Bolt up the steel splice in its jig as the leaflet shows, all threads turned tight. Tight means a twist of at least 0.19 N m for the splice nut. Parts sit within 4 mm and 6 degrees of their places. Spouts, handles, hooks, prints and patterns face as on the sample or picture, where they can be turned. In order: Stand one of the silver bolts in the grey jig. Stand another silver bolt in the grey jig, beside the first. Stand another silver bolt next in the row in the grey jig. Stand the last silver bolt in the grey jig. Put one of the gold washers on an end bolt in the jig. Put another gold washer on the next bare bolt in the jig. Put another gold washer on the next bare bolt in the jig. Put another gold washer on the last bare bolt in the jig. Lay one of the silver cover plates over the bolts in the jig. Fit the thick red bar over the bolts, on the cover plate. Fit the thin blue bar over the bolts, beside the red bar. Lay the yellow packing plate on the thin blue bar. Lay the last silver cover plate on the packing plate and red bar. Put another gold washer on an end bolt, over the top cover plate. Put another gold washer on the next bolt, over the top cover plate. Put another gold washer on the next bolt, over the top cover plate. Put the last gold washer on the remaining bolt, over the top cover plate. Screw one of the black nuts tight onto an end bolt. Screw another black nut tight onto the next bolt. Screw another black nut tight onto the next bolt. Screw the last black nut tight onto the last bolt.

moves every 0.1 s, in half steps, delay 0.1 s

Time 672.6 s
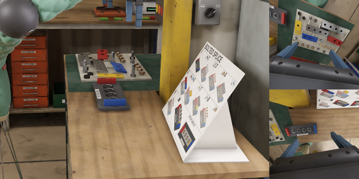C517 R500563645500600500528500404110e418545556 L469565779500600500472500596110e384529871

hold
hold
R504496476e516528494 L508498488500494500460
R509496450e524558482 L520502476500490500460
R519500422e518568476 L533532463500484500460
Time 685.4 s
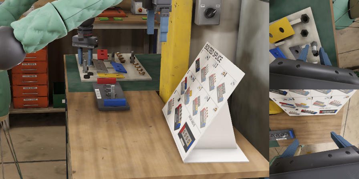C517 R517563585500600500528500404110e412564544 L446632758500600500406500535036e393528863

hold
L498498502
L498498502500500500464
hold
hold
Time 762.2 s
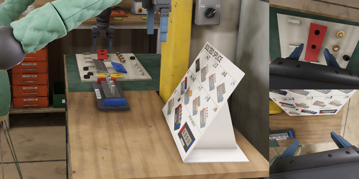C517 R517563585500600500528500404110e412564544 L461633833499600510600500509070e358557898

L496514500e512518504
hold
hold
L498498502500500500460
L498498502500500500460
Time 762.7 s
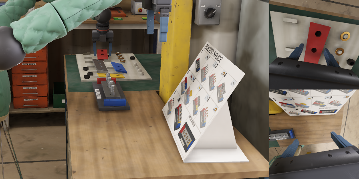C517 R517563584500600500528500404110e411564544 L460638833499600509600500508070e358562900

L498498502500500500460
L498498502500500498460
L498498502500500498490
L498498502500500500490
L498498502500500500490
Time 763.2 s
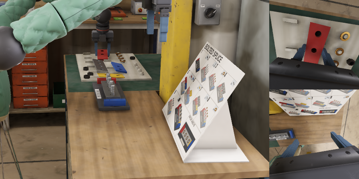C517 R517563584500600500528500404110e412564544 L460638834499600509600500508054e358562900

hold
hold
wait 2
L498470498500502500500
L500444492500506500500
L502440472500518498500
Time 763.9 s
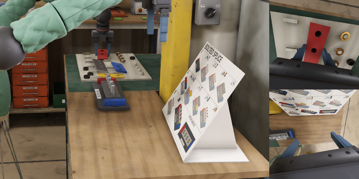C517 R517563585500600500528500404110e412564544 L460636834499600509600500508054e358561900

L503452452500530498500
L505468440498538500500e542478477
L507482438498540500500e546480477
L505490440498540500500e548486477
L505490442498538500500e546490479
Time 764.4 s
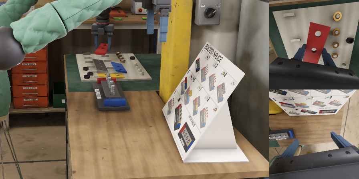C517 R517563584500600500528500404110e411564544 L462627821502600508598500481054e364556896

L503488440498538500500e548492477
L503488440500538500500e548490475
L503488438500538500500e550490473
L505488438498538500500e550490473
L505488440498538500500e550492473
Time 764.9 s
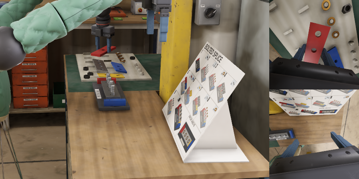C517 R517563585500600500528500404110e411564544 L464626805504600507586500448054e374553891

L505488442498540500500e550494471
L503488440498540502500e552496471
L505488440498538500500e551496469
L505488440500538500500e551496467
L503488440500540500500e551498465
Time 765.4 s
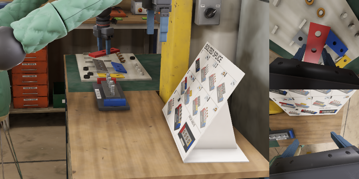C517 R517563585500600500528500404110e411564544 L466624789505600504562500422054e385551885

L503488442498538502500e549498467
L503488440498538502500e551498465
L503488440498538500500e551500463
L505488440500538500500e553502461
L505488440500538500500e553502459
